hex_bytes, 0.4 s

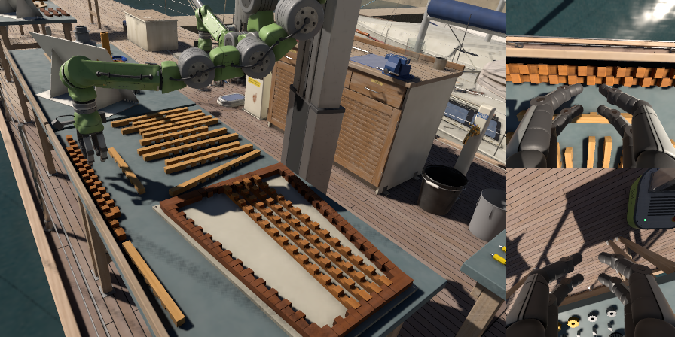R -207 548 1835, 0 100 0, 28 0 -96, 23, tips 18 -19 146, 18 19 146, -18 19 146, -18 -19 146. L -434 570 938, 0 100 0, -60 0 80, 22, tips 18 19 147, 18 -19 147, -18 -19 146, -18 19 147. Base. Camera 633, 4 52 85, 100 -7 0

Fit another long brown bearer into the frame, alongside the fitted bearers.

800800800800800800D208008008008008008008008008008008008008147F8960800800800E3B8007CF7ED80084C7E68008327EF8007BB7EC800800800
